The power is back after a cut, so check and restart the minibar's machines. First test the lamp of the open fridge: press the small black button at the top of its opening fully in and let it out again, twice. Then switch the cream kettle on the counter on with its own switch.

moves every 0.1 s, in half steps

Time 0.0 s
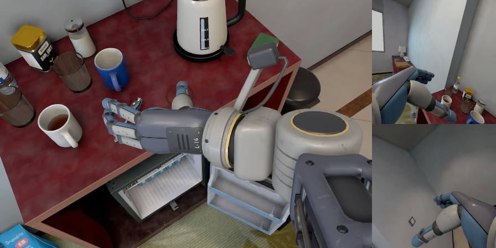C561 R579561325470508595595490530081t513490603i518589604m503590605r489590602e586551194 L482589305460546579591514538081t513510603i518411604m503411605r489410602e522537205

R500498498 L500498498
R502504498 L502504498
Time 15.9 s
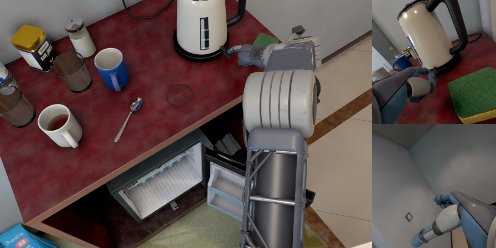C561 R579578325470508595595491530081t513490603i518589604m503590605r489590602e585568194 L534684401494591541595518475000t528435579i523409603m504467553r491469549e530606311

L500440482i501500500
L501434460i501498499
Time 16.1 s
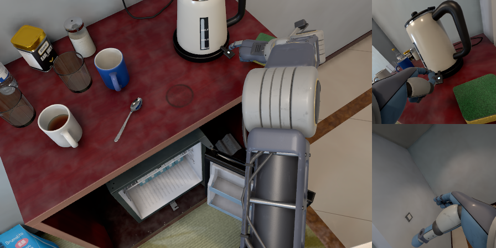C561 R579578325470508595595491530081t513490603i518589604m503590605r489590602e585568194 L534677399494591541595517475000t528435579i524409603m504467553r491469549e529601309

L500438439
L499446436
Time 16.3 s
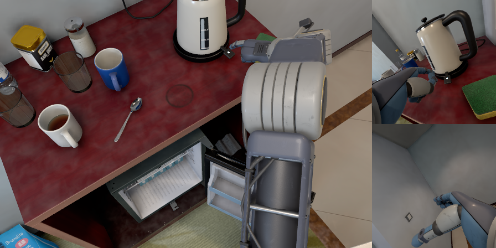C561 R579578325470508595595491530081t513490603i518589604m503590605r489590602e585568194 L534671392494591541595517475000t528435579i524408602m504467553r491469549e528593305

L500456441
L500470458e488464473
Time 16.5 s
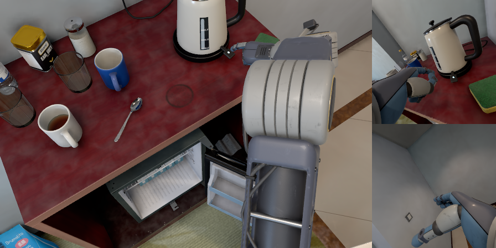C561 R579578325470508595595491530081t513490603i518589604m503590605r489590602e585568194 L534667387494591542595517475000t528435579i524408602m504467553r491469549e527586300

L499482474
L498490488
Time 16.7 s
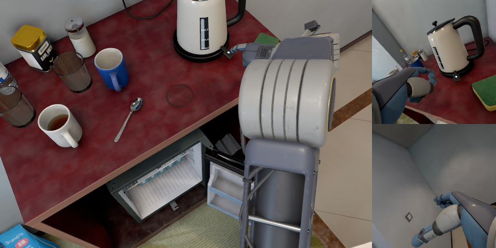C561 R579578325470508595595491530081t513490603i518589604m503590605r489590602e585568194 L534665384494591541595517475000t528435579i524408602m504467553r491469549e526584298

hold
L502498498
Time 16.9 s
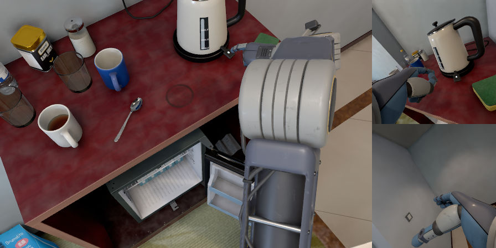C561 R579578325470508595595491530081t513490603i518589604m503590605r489590602e585568194 L534665384494591541595517475000t528435579i524408602m504467553r491469549e526583298

hold
hold
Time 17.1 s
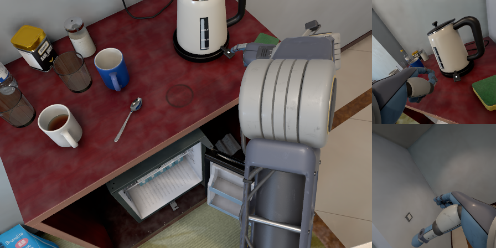C561 R579578325470508595595491530081t513490603i518589604m503590605r489590602e585568194 L534665384494591541595517475000t528435579i524408602m504467553r491469549e526583298

hold
hold
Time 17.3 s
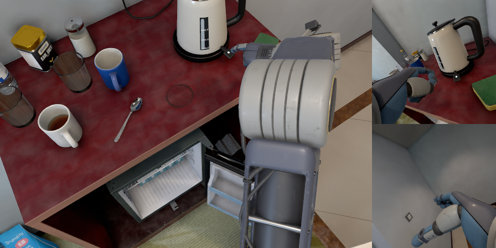C561 R579578325470508595595491530081t513490603i518589604m503590605r489590602e585568194 L534665384494591541595517475000t528435579i524408602m504467553r491469549e526583298

hold
hold
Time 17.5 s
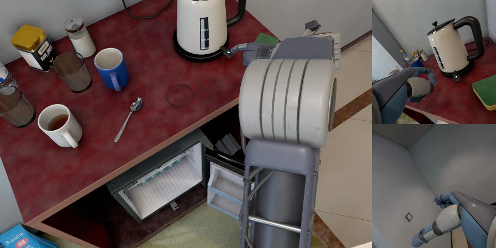C561 R579578325470508595595491530081t513490603i518589604m503590605r489590602e585568194 L534665384494591541595517475000t528435579i524408602m504467553r491469549e526583298

done
